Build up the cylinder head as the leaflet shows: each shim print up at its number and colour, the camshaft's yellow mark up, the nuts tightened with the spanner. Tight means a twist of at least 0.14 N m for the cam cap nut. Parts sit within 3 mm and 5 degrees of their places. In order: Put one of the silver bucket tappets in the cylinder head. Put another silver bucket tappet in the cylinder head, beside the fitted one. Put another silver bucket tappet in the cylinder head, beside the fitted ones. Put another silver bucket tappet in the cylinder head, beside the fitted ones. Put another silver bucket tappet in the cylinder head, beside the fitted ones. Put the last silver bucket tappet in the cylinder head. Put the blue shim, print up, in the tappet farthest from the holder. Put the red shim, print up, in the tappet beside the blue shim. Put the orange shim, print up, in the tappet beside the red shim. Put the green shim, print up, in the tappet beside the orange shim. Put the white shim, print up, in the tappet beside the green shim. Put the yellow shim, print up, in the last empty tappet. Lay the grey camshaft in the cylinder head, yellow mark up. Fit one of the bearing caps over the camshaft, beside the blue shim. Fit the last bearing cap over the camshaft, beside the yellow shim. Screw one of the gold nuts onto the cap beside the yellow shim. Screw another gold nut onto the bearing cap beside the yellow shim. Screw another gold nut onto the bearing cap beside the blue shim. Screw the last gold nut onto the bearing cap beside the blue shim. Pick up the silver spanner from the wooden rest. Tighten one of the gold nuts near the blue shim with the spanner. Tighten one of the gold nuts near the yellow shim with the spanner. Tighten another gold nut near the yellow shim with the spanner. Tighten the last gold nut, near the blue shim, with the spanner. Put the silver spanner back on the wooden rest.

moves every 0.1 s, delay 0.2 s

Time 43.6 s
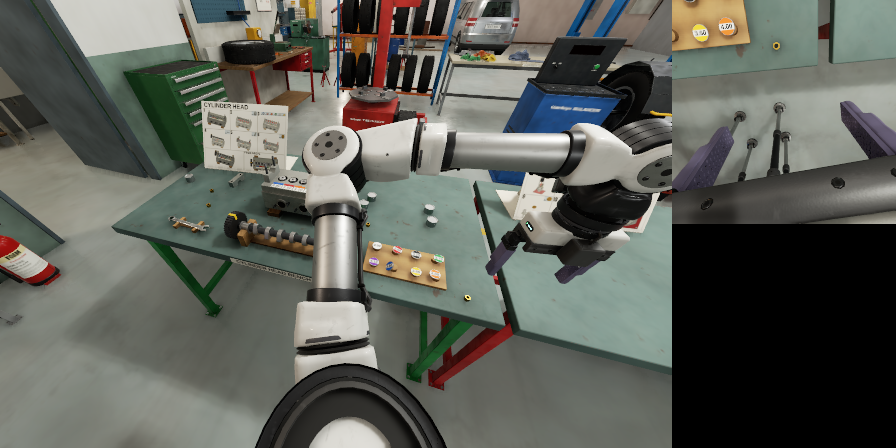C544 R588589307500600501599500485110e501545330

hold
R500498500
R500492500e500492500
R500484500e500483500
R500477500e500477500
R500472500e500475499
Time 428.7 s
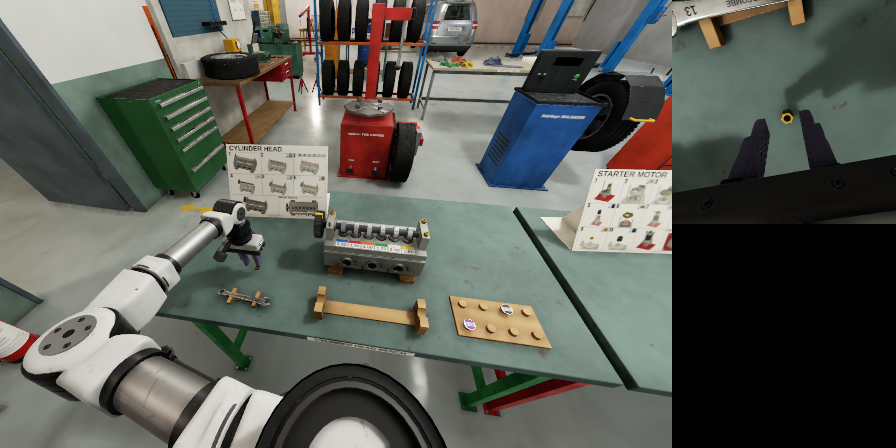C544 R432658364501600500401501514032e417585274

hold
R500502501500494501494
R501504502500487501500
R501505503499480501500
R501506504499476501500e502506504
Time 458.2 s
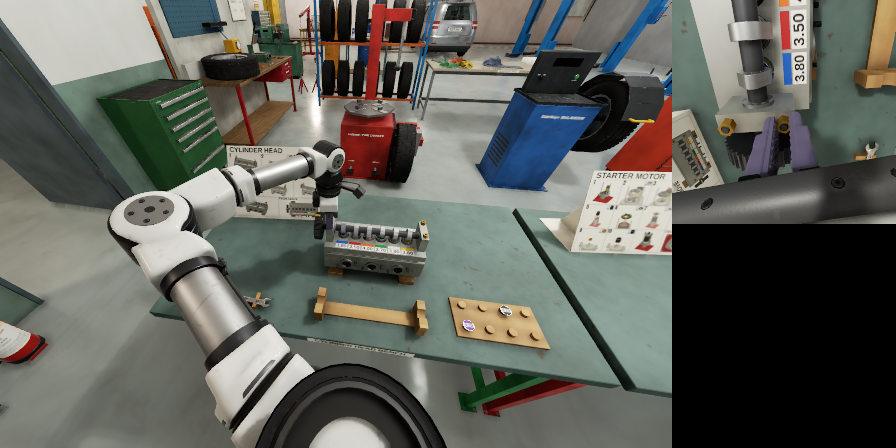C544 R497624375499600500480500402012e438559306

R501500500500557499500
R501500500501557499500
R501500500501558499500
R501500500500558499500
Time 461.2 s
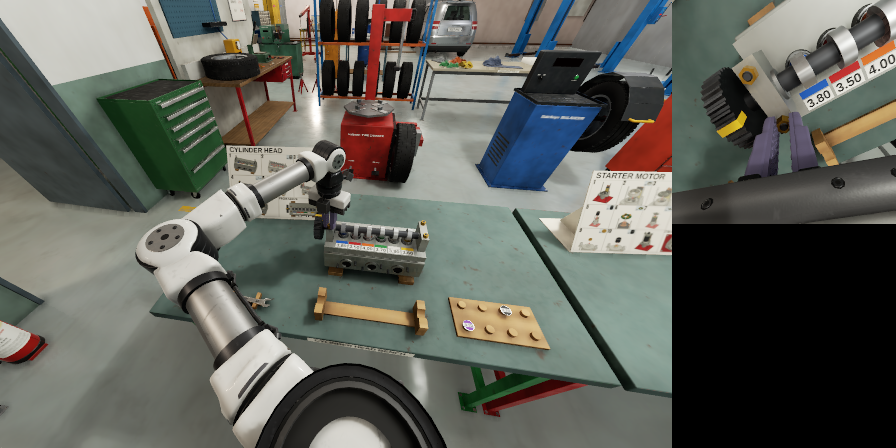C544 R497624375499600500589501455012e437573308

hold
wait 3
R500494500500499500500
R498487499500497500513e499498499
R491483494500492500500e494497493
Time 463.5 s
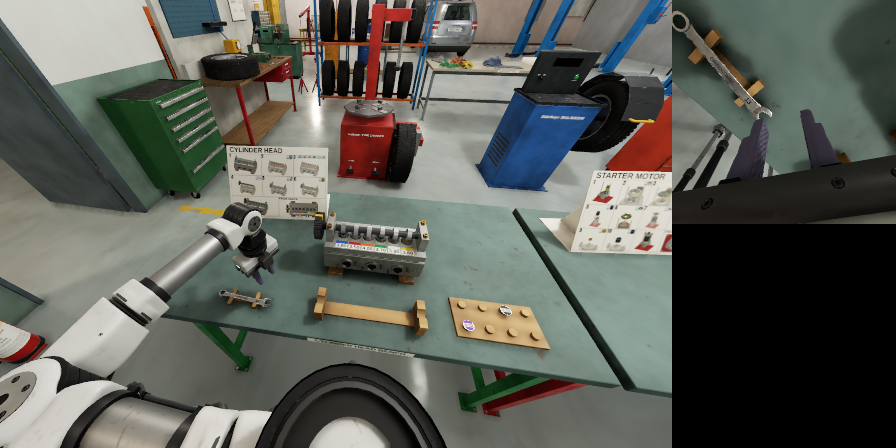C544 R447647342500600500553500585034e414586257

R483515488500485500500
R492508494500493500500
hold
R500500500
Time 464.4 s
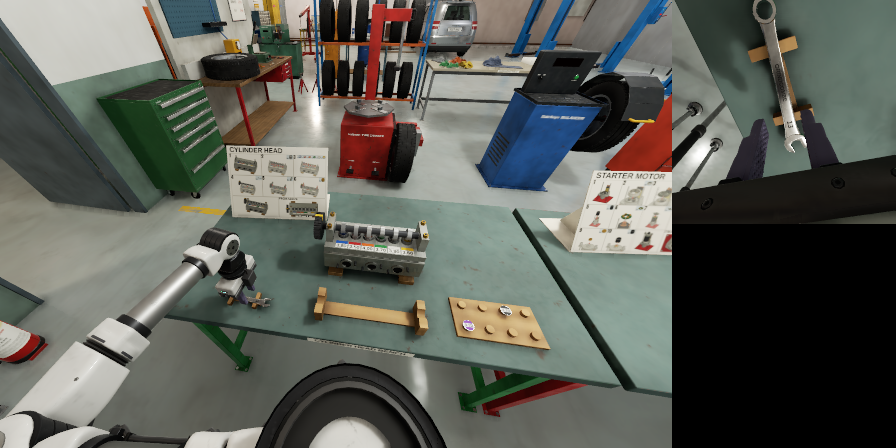C544 R436656334500600499521501598034e413591246

R499514501501501500500
R500514501501501500500
R500513501
R500511501e501507500
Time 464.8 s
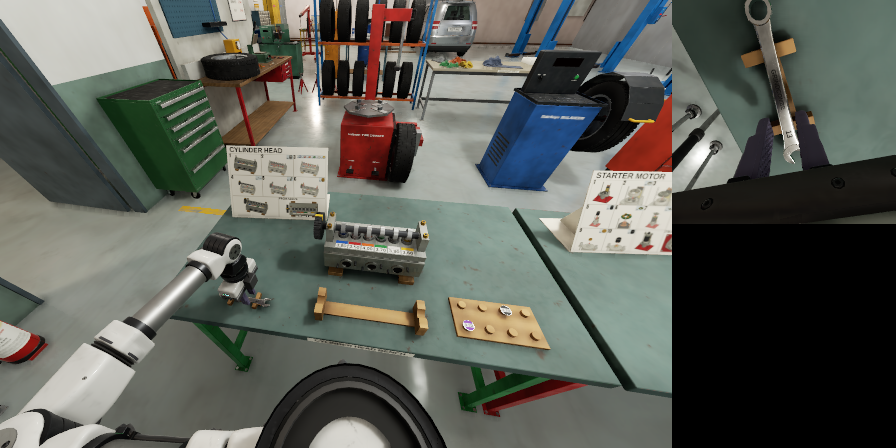C544 R435661335500600500522500597024e414593247

R500507500e501506500
R500503500e501505500
Re500501499
hold
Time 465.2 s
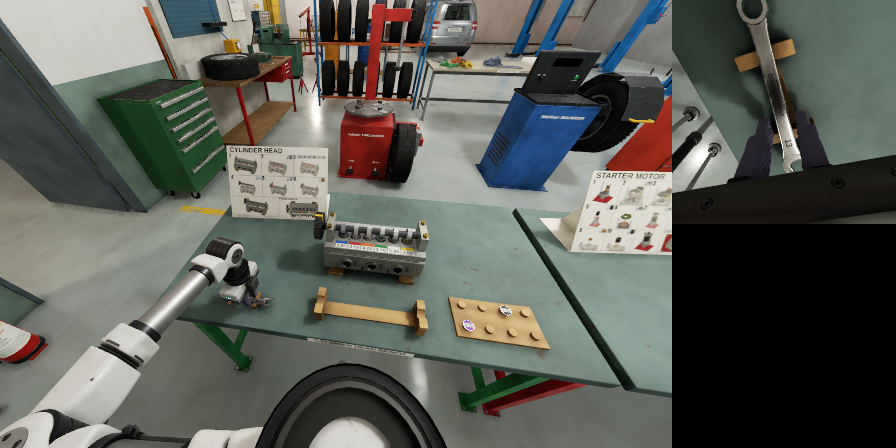C544 R435665336500600501523500597024e414595247

hold
R500503500500500501476
hold
hold
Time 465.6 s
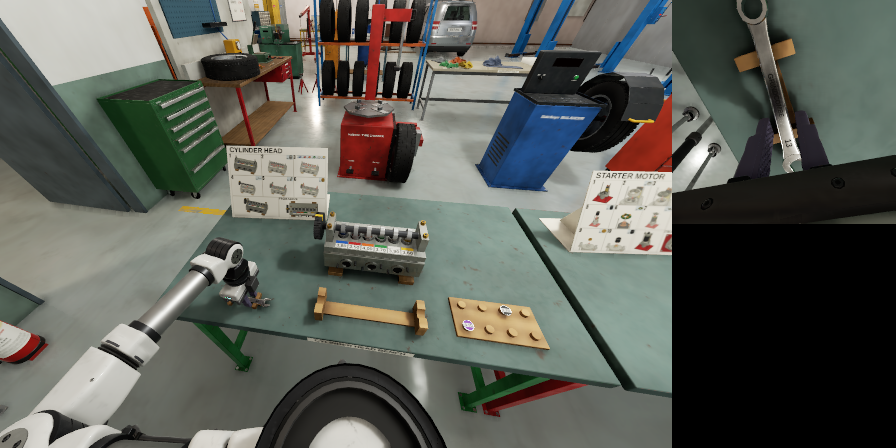C544 R435665336500600501523499597024e414595247

hold
R500503500499500500500
hold
hold
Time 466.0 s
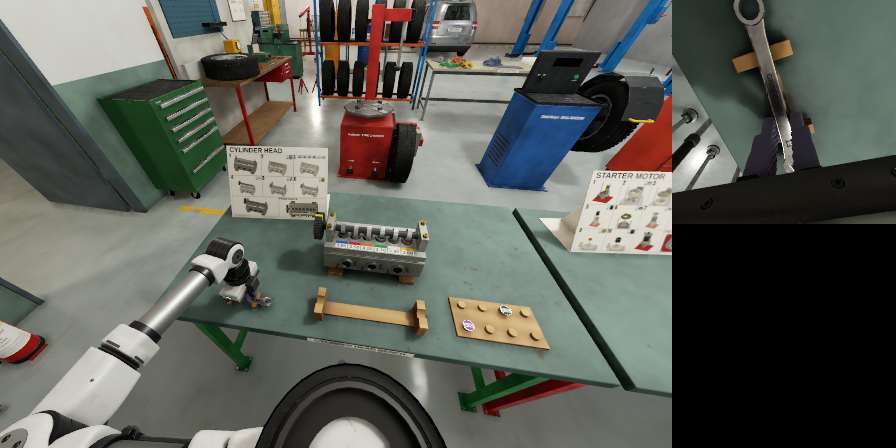C544 R435665336499600502523499597014e414595247

hold
R502496500499498500500
R505488502500495500500
R511477508501487500500
R518471513500478500500e499494514
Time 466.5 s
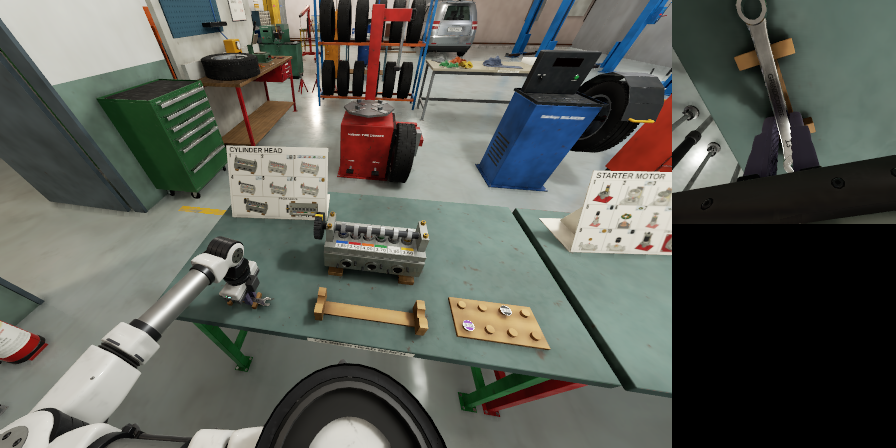C544 R436663336499600501520500598014e414594248

R524468518500470501500e501496525
R529469521501466501500e502494529
R530470522501463501500e503491532
R530470522501462501500e504491533
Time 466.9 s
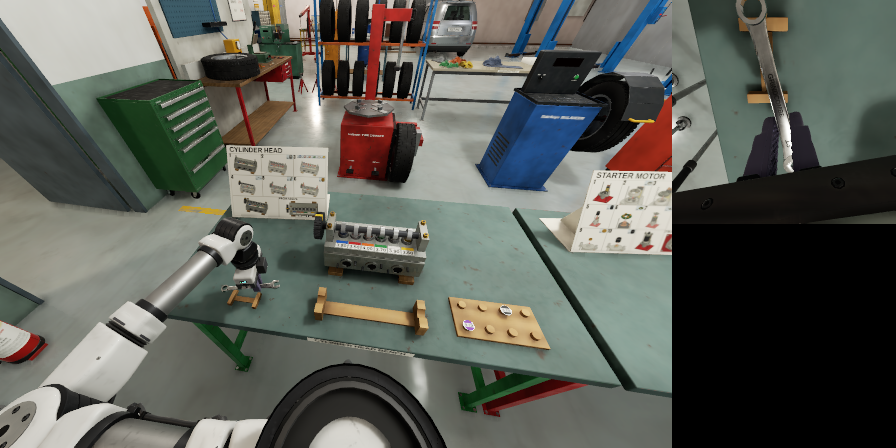C544 R444652341499600501487499599014e414593253

R530470522501462501500
R530470522501463502500
R530470522501463502500
R530471522501463502500e512476538
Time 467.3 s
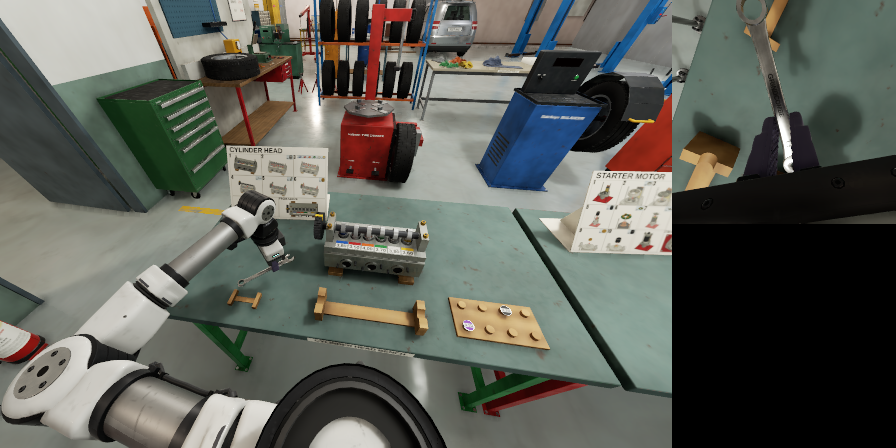C544 R457639350496600502437497578014e416589267

R530470522500462501500
R530470521500462501500e517467536
R530472521500462502500e519462533
R530475521500463502500e523461533
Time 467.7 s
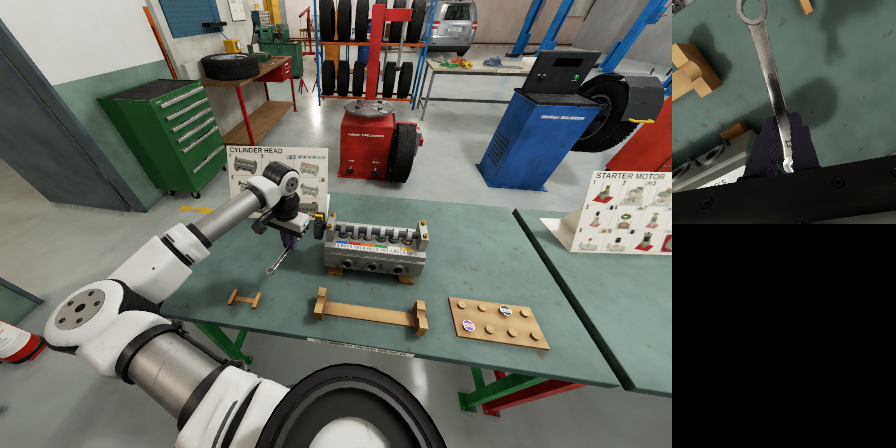C544 R471625360494600499404494528014e422576287

R530481521500463502500
R530487521500462501500
R530494521499462501500
R531498521499463501500
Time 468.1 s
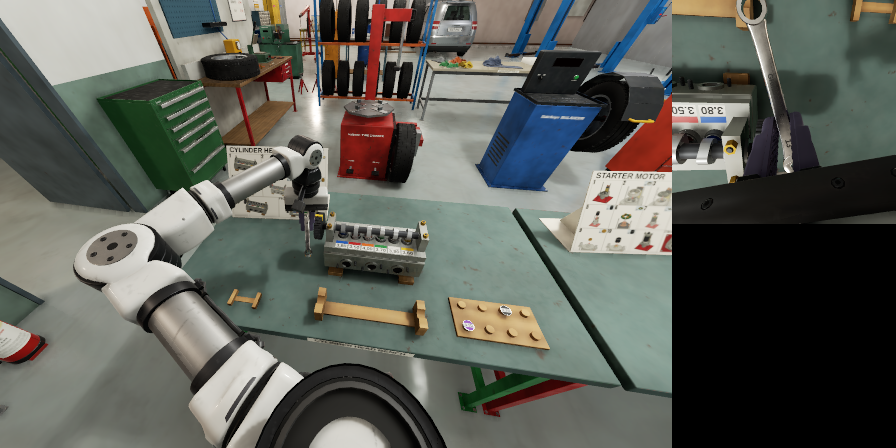C544 R482618368493600495402492482014e430566297

R531500521499463501500
R531500521499463501500
R531499521499462501500
R531500521499463501500
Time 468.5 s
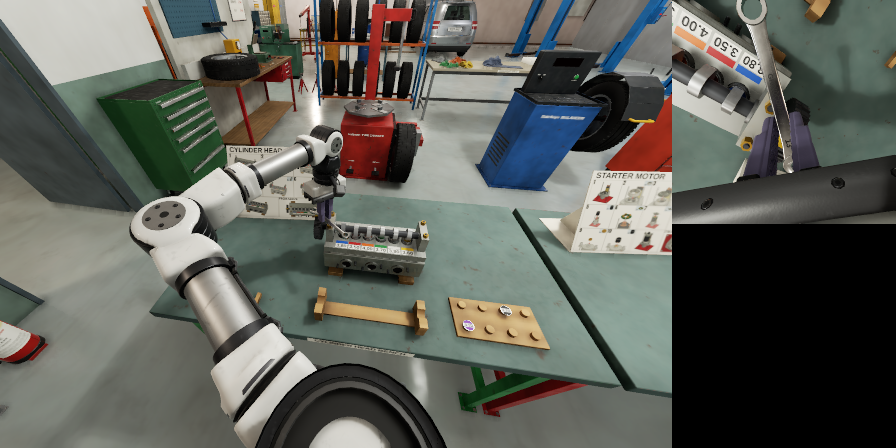C544 R497617378496599490430490429014e443563312

R530504520499465501500
R527507519499468500500
R520510514499475500500
R513511509499484500500
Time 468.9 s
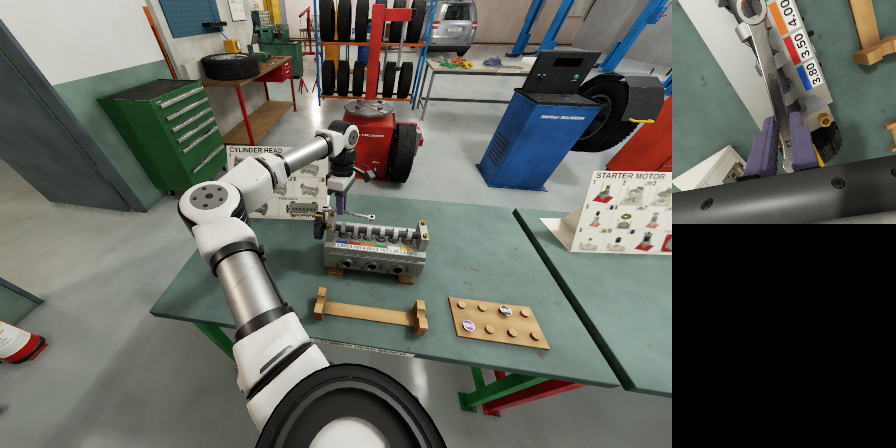C544 R508618385500599487469488406014e452562319

R507507504500492500500
hold
hold
hold
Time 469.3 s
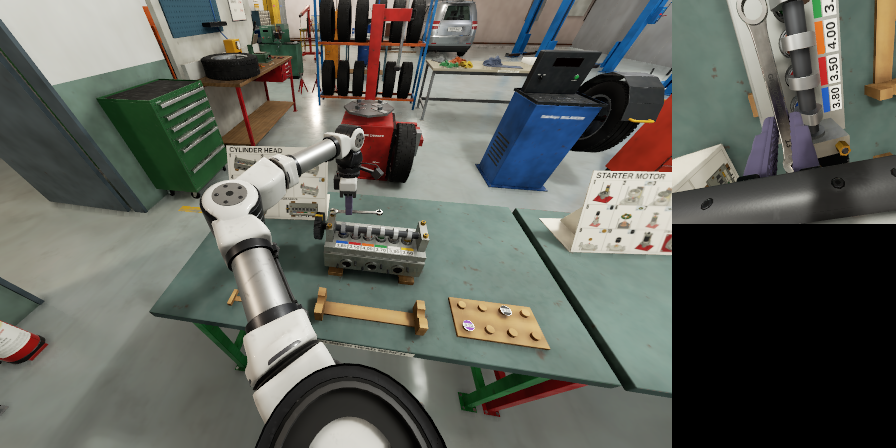C544 R513621388503599487489487401014e457564323

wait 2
R500500500500501500500
R500501500
R500502500499501500500
R500502499
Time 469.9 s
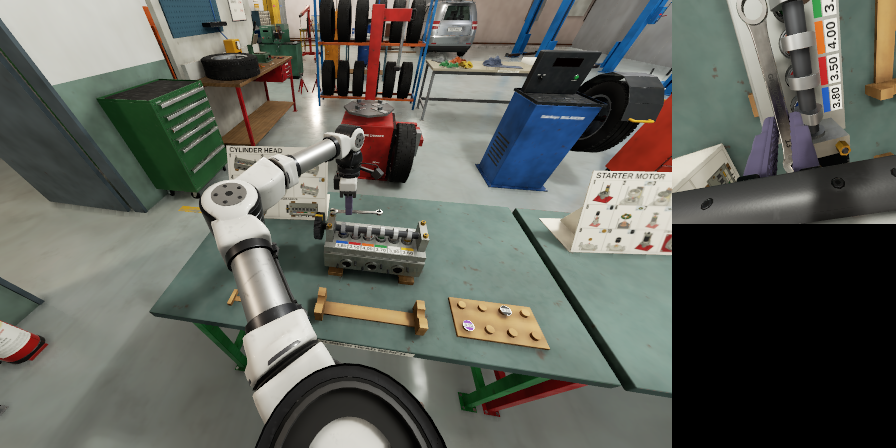C544 R513621388503599487488487402014e457564323

R501501498
hold
R500500498
hold
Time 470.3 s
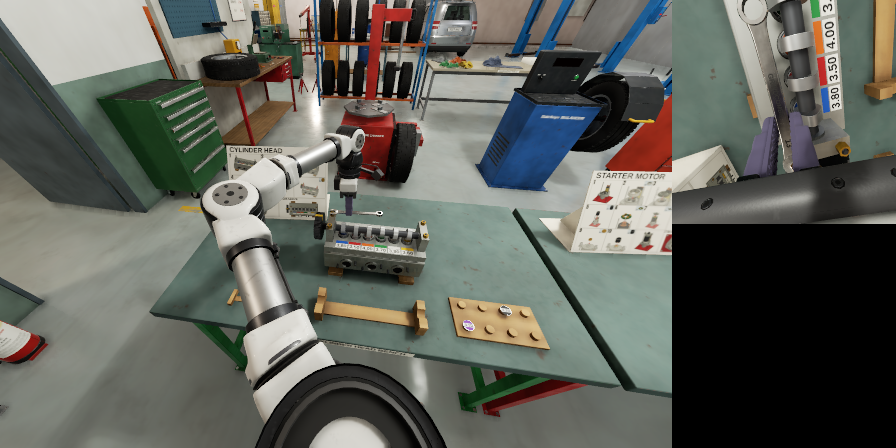C544 R513622388502599486488486402014e457564323

R500500499500500500500
hold
hold
R500500500502500500500
R500501500504500501500
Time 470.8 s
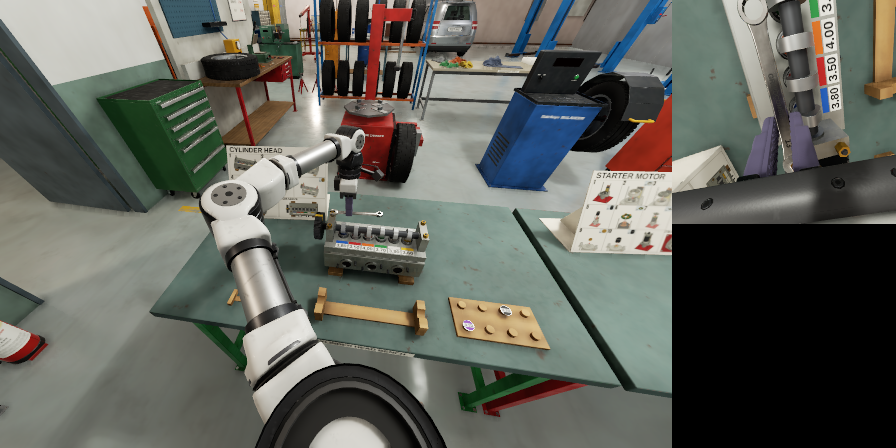C544 R513622388502599486487487402014e457564323

R500501500507499501500
R500501500508500501500
R500502500507500501500
R500502500505500501500
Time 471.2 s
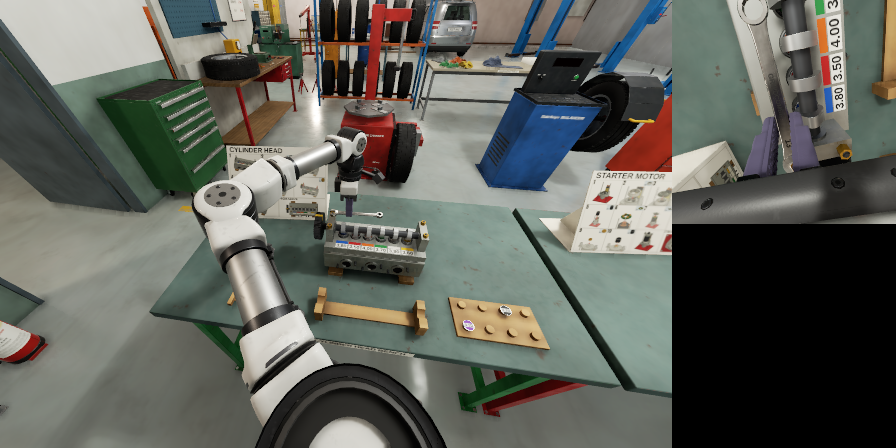C544 R513622388501600495487496401014e454563320

R500503500
R499503499501501500500
R498502495500510500500e495506498
R498501491500520500500
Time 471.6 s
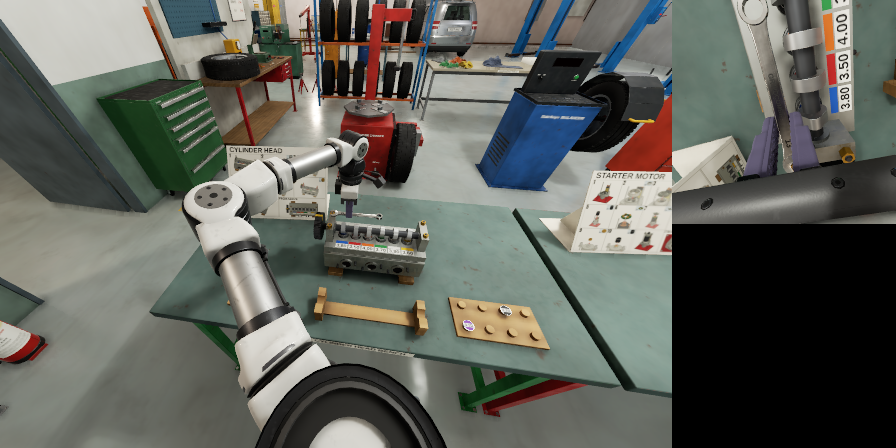C544 R513623388500600500487500401014e453563319

R497500489500524499500
R496500489500525499500
R495500489499525500500
R494500489499525500500
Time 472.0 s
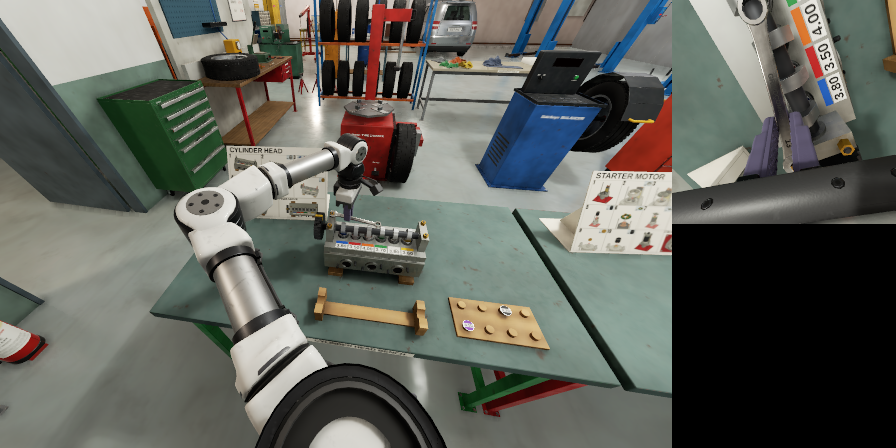C544 R512624384501600501456501410014e449565317

R493500490500526500500
R492500490500526500500
R491500491500525500500
R491500492500524500500
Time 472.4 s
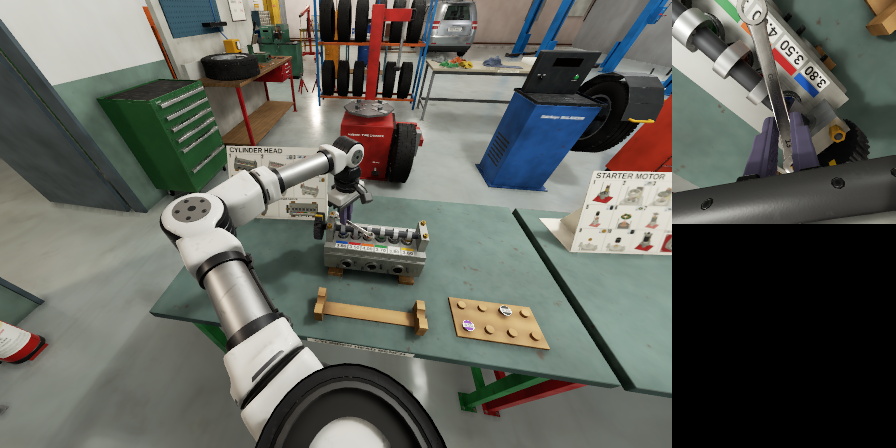C544 R510624380501600500430501429014e446565315

R494500495500516501500
hold
R499501499
hold
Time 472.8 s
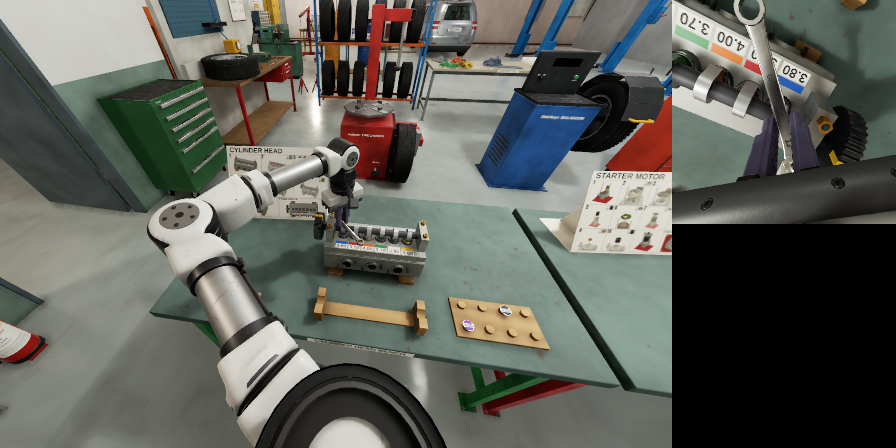C544 R507623378501600501414501450014e443566312

R499501499499500500500
R500501500499497500500
R502500501499494500500
R502495501
R501489500
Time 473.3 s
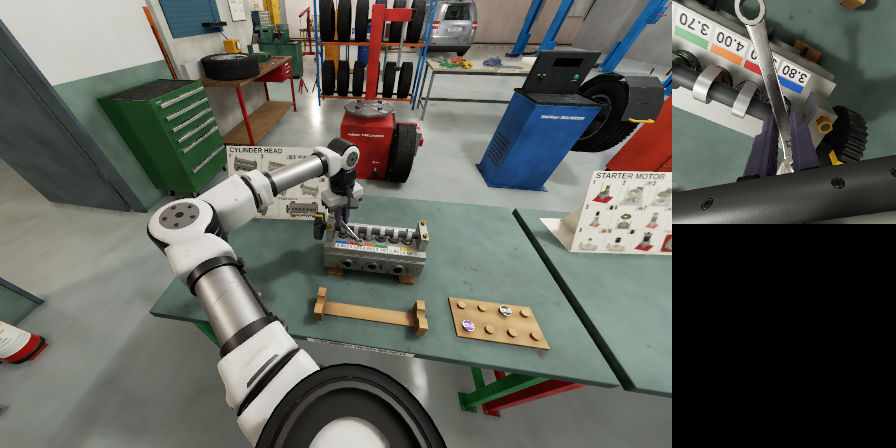C544 R507624378501600500415501448014e443566312

R504487499500503501500
R509489499500508501500
R519492498499517501500
R528494497499525501500
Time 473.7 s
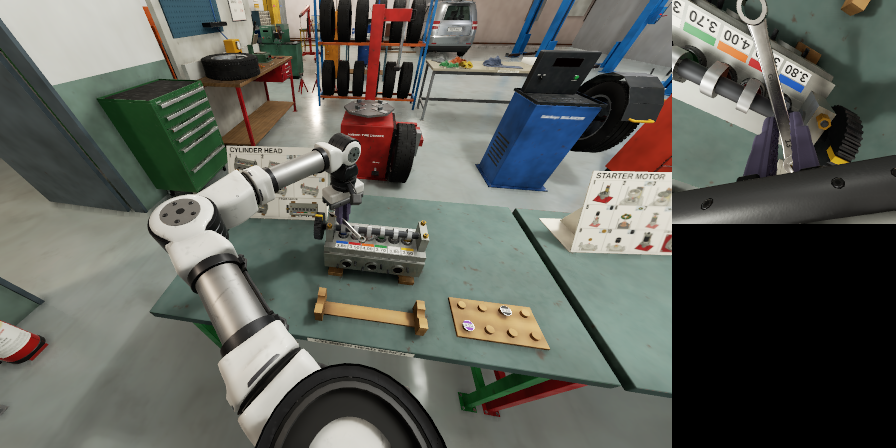C544 R509620377500600500414500448014e445564313

R535497495499532502500
R539499494499536503500
R540500494499537503500
R540499495500537502500
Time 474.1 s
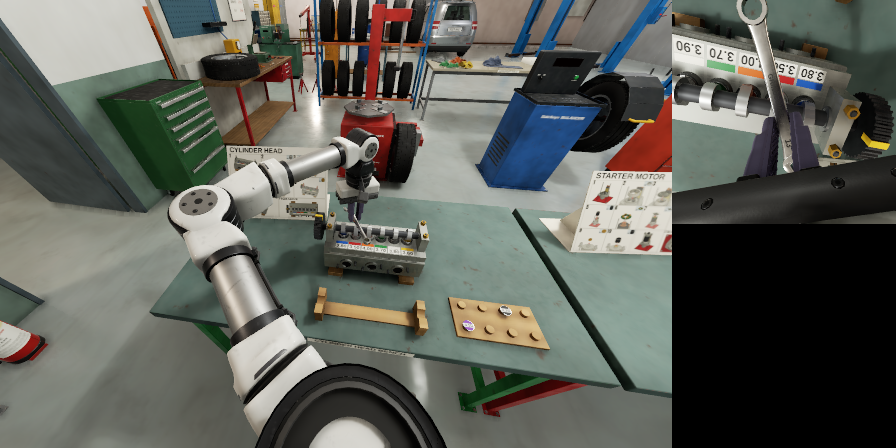C544 R520618376497600499401497484014e453563320

R540499495500537502500
R541499495501537503500
R541500495501537503500
R540500495501536502500
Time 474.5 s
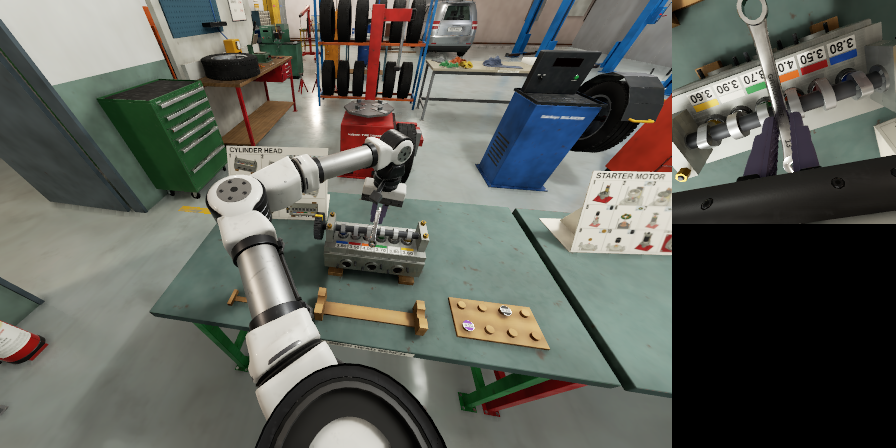C544 R537618373493600501408493537014e465562326

R538502496501534502500
R534504497502532502500
R526507498502524501500
R517507498501516500500
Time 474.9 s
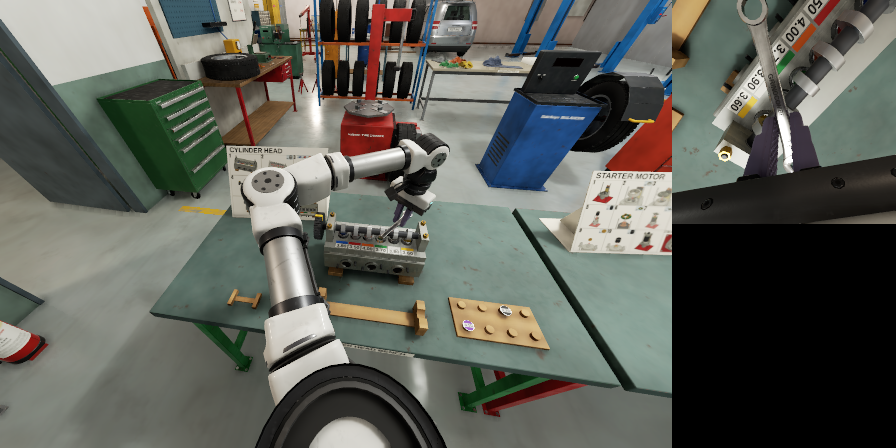C544 R554618371491599507438488578014e477563331

R509505499500508500500
R503501500
hold
hold
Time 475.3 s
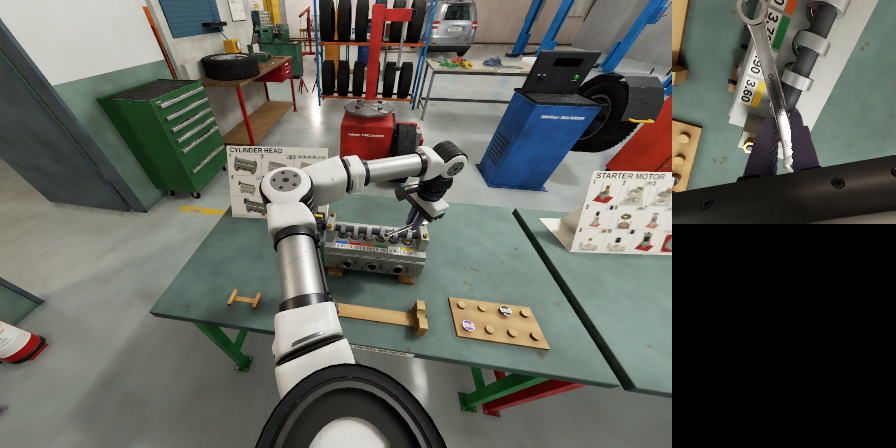C544 R560620371492599511455487589014e479564332

hold
R499501499500501501500
R499502499
R499503499
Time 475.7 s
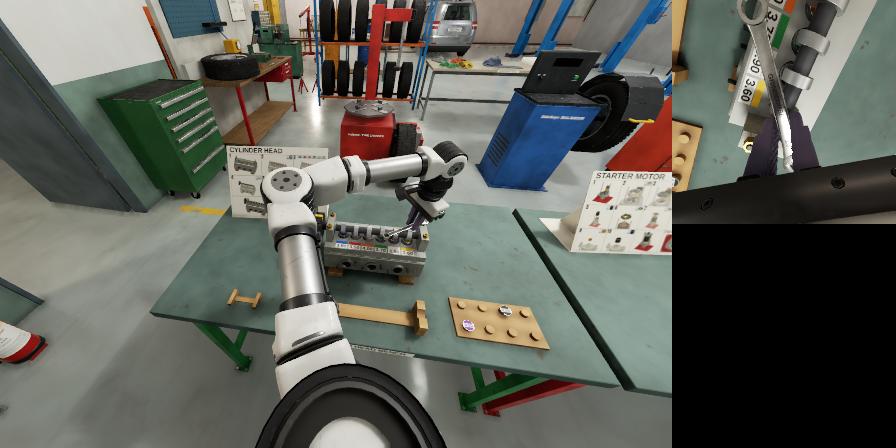C544 R560620371492599511455487589014e479564332

R499503500500501500500
R499503500
R499502501
hold
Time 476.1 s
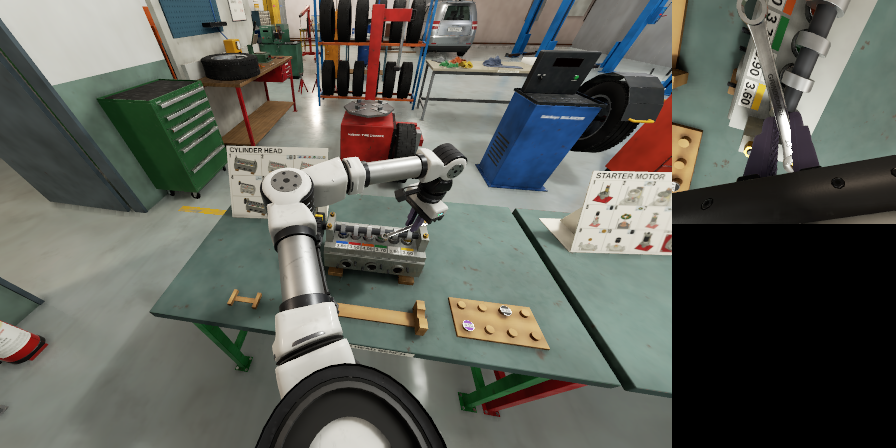C544 R559622371491599511457486589014e479564332

R499500501
R499500501
hold
hold
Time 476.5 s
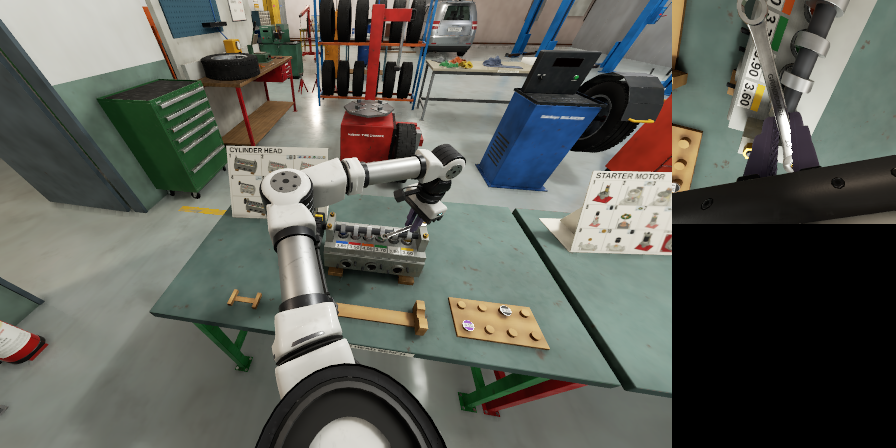C544 R559622371491599511458487590014e479564332

R499500501499499499500
R500500501497499497500
R500501501496499496500
R500501501495499495500
R499502500495500495500
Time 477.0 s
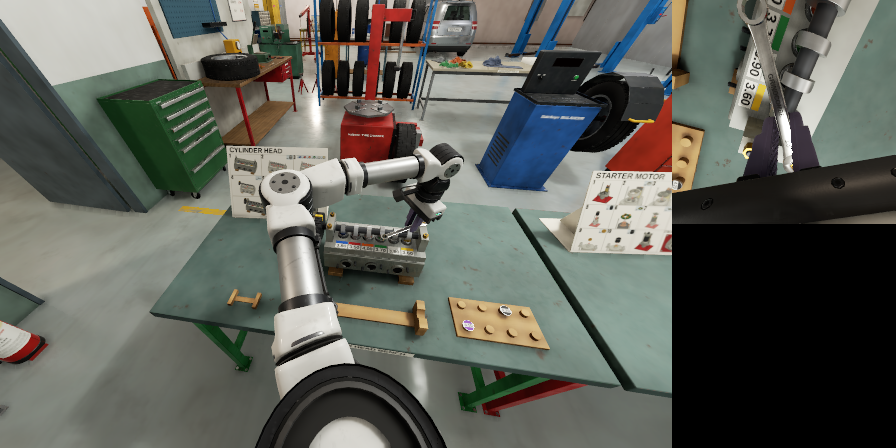C544 R559622371493599508457490590014e478565332

R500503500496500496500
R500503500
R500503501499501500500
R498502505500510500500
